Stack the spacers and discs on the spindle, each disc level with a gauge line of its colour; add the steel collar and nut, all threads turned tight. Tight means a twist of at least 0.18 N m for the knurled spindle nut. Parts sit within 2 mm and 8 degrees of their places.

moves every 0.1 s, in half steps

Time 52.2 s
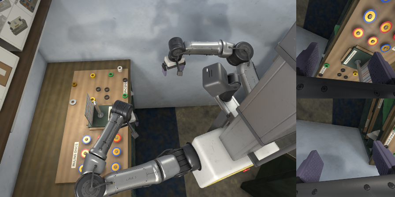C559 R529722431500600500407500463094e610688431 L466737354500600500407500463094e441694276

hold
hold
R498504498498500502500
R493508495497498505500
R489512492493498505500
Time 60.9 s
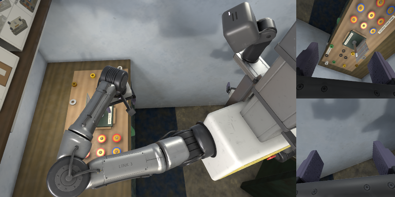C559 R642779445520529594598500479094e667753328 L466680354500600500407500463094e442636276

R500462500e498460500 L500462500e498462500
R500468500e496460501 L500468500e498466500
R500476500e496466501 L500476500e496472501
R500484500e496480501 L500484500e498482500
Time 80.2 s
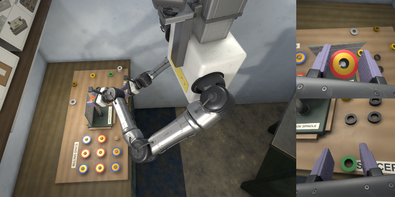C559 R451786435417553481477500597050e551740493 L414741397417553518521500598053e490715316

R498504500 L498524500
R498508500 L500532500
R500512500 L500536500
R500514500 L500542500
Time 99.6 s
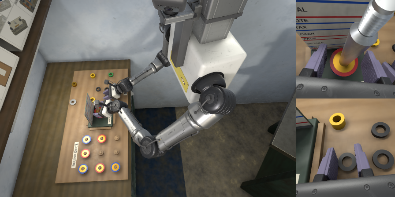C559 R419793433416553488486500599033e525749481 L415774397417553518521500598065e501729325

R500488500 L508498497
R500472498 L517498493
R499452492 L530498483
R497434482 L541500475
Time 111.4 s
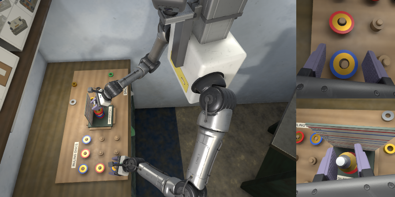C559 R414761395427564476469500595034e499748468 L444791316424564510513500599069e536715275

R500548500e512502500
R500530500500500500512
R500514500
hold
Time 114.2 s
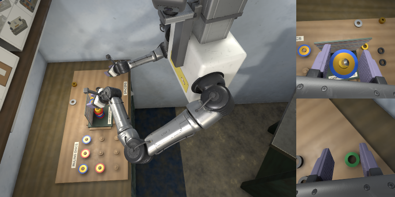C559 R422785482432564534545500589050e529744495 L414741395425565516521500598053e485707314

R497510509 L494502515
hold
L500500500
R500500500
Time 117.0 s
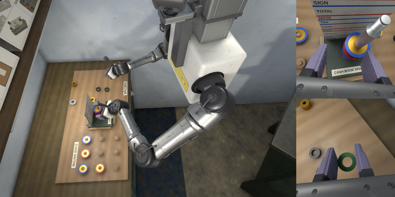C559 R421777468428565527535500594034e527744494 L423766387425564516521500598065e495718312

R489440407500474500500 L496510438
R489442407500472502500e468506487 L482512440
R489444405500470500500e465504485 L474514439500498500500
R489446405498470500500e457504485 L468518442500494500500
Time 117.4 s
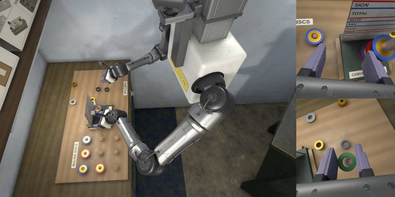C559 R419764448424564511514500599034e520745492 L419768374425564515520500598069e498716303

R489446405498468500500e453502483 L463520447500488500500
R491448404500468500500e450502478 L460520452500486500500
R490448402500468500500e445502472 L458520454500484500500
R490448400500470500500e442502465 L454524455500482500500
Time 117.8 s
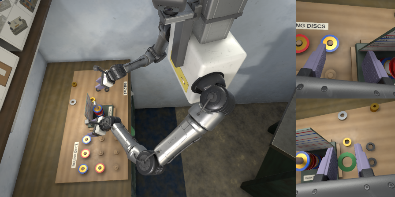C559 R417753427424564494491500600034e509746487 L410773364424564507509500600069e498715303

R490450400500472500500e440500457 L451526459500482500500
R490452400500474500500e443500448 L452528467500484500500
R490454402498478500500e444498444 L453532471500484500500
R492464412498482500500e452498443 L458532480500488500500
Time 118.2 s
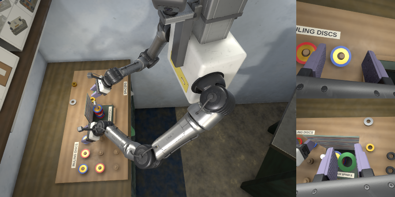C559 R415744408426564481475500597034e497746476 L401779357424565499498500600069e495717310

R494474426500486500500e465496447 L468530487500492500500
R497488446 L481526493
R498498464 L491520497
R499502482 L498510500
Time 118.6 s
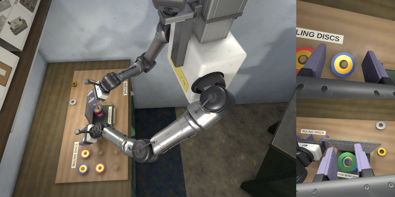C559 R414741396427564477469500595034e492745467 L396784355424564496495500600069e493718317

hold
hold
hold
R500512502 L500504502
R500524500 L500508502
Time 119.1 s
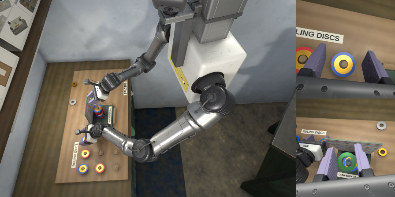C559 R414741395427564477470500595034e492745466 L396785355424564496495500600069e493718317

R502532500 L500514502
R502536500 L502520502
R500542500 L502522500
R500548502e519506505 L500520500
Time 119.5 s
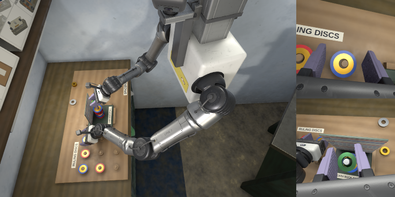C559 R414748395427564477470500595034e494746468 L396788356424565496495500600069e493720320

R500558500e523508504 L500514500
R500564500e521506503 L500510500500500500479
R500554500e515504504
R500536500500498500512e511502502
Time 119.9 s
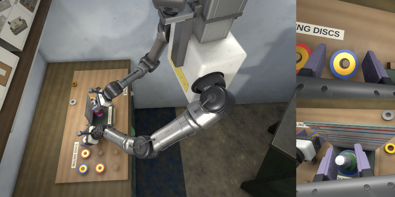C559 R414762395427564477470500595034e498747469 L396791356424565496495500600069e493721322

R500518500
hold
hold
hold
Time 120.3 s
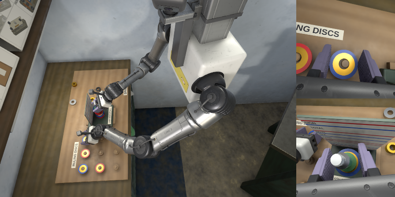C559 R414764395427564476469500595045e499747469 L396791356424565496495500600052e493721322

hold
R502498500 L500498498
R511498502 L500488498500500500495
R522498509 L502474500
R533498519 L513456504
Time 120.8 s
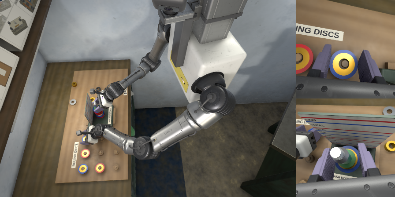C559 R416763396427564476469500595046e500748470 L396788356424565496495500600051e493720320

R544500532500502500500 L526442510
R541508552500506500500 L544432519
R528516573500510500504e546498549 L555426526
R509524584500514500500e540496548 L556424534
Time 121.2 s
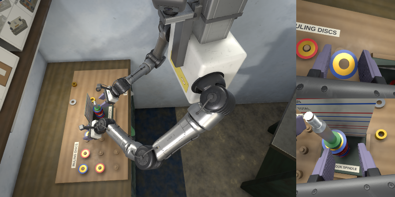C559 R424765407426564479473500596046e509748479 L405774359424565496495500600051e496717308

R493530584500516500500e529494542 L553422538500504500500
R483530582500518500500e522492535 L548422545500510500500
R480532580500520500500e519492527 L543422552500514500500e497486484
R480536580500520500500e518494523 L532424562500518500500
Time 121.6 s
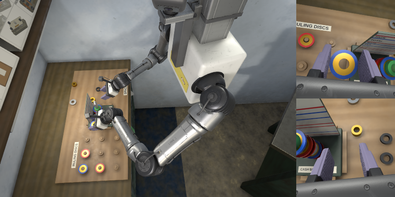C559 R421771425424564489485500599050e514746487 L416758369424565501501500600051e497714302

R483538582500520500500 L521426570500520500500
R484540579500520500500 L503432581500520502500
R486540575500516500500 L487446585500518502500
R490540566502512500500 L476464581500516500500
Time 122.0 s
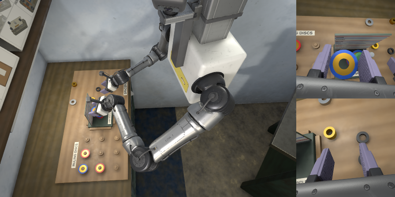C559 R418779439423564498498501600050e517745492 L418745383424564511514500599051e490709307

R494538554502510500500 L475480569500512500500
R499530533 L484494549500506500500
R503524516e510502498 L495502533
R501514506 L501504516
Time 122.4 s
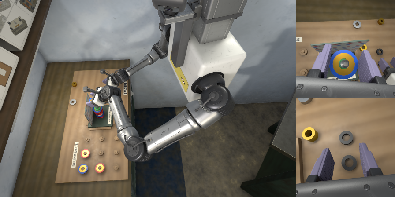C559 R417787450423564503503500600050e519744494 L414741396425564516521500598051e485707316

hold
hold
hold
R502504500 L500510500
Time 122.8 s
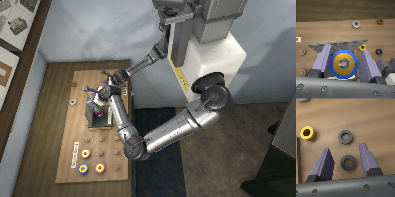C559 R417787450423564503503500600050e519744494 L414742397425564516521500598051e485708316

R502508500 L500522500
R502514500 L500530500
R500518498 L500532500
R500520498 L500536500
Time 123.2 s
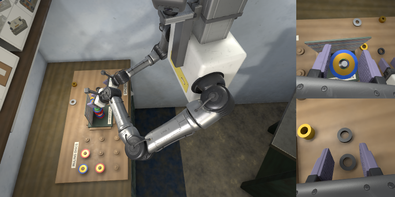C559 R417790450424564503503500600050e520745493 L414747397425564516521500598051e486710317

R500520500 L500540500
R500514500 L500548500
R500510500500500500479 L500554500
L500546500
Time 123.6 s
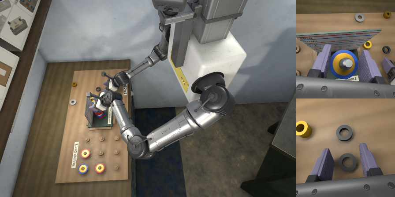C559 R417793449423564503503500600050e520745492 L414756397425564516520500598051e488714320

L500532500500500500514
L500516500
hold
hold
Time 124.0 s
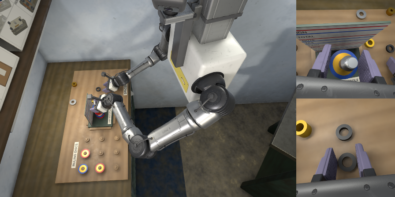C559 R418793449424564503503500600034e520745492 L414762397425564516521500598054e489716321

hold
hold
R500498500500500500493 L502500500
R500490500500500500504 L512498496
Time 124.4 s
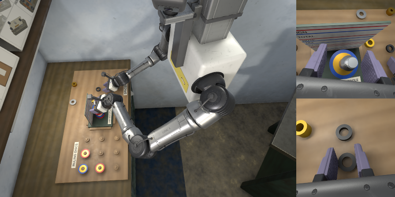C559 R417793449424564503503500600033e520745492 L414762397425564516521500598065e489716321

R500478498 L527498490
R498462490 L545498477
R499448480 L556500461
R498438462e492504487 L558506434
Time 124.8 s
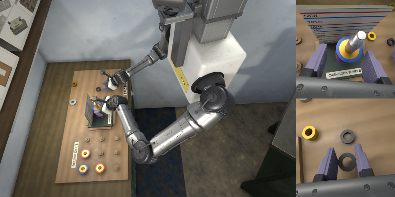C559 R417786448424564503503500600033e519745493 L422761392425564516521500598065e494717313

R496434448e487508472 L551514413500500500504
R494432438e480512465 L536518397
R494432438e476512463 L520522396
R494434436500494500500e470508466 L507526394500498500500
